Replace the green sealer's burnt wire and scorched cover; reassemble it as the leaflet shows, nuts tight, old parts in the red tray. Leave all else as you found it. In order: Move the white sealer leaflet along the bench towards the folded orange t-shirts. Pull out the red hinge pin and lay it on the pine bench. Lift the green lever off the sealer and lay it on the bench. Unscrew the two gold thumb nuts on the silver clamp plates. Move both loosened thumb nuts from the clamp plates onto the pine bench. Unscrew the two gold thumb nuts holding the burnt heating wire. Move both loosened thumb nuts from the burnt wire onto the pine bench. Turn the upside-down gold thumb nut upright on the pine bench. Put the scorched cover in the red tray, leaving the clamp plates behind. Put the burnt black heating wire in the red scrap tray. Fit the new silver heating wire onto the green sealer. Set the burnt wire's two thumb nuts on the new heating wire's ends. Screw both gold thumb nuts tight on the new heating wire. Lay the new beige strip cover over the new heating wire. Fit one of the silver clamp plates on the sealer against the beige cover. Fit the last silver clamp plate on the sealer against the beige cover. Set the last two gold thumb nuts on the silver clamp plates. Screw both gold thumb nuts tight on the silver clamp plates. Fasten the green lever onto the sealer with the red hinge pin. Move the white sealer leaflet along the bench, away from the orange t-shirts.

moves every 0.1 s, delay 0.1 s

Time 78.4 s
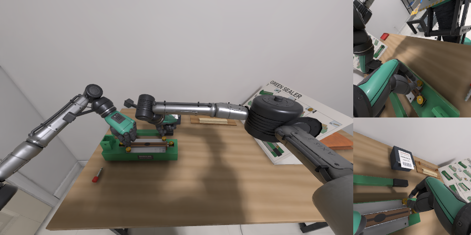C537 R488595349500600501552499585000t515537624i516556625m506544575r490540566l479539559e559542309 L451595332501600501408501540000t515462624i516444626m507456574r490460566l478461559e407565268 E488529

hold
hold
R500510500 L500510500
R500518500 L500519500
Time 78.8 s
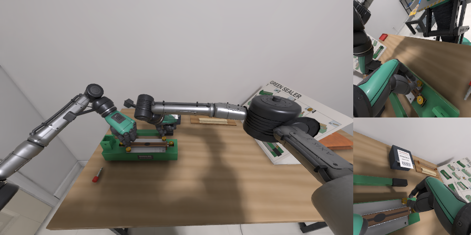C537 R488596349500600500552499585000t515537624i516556625m506544575r490540566l479539559e558542309 L451596332500600501408500540000t515462624i516444626m507456574r490460566l478461559e407566268 E488529

R500519500 L500519500
R500512500500496501500 L500512500500496500500
R500506500500476501500 L500506500500475500500
R500505499499453500500e541493496 L500505500500453500500i500499500
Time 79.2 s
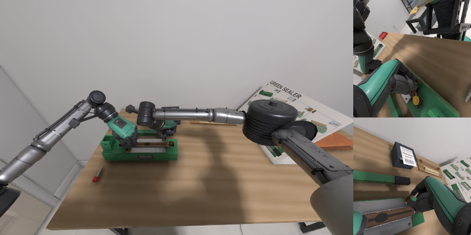C537 R488601350500600501548500588000t515537624i516556625m506544575r490540566l479539559e559545309 L451601333501600501406500535000t515463624i516446625m507456574r490460566l478461559e407568267 E488529

R500505499499440500500e551491492 L499505500499441500500i500498500
R500505499499438500500e550494488 L499505500499438499500i500497500
R500505499499441500500e541497487 L499505500500441499500
R501505498499445500500e530494489 L500504499500446499500i499497501
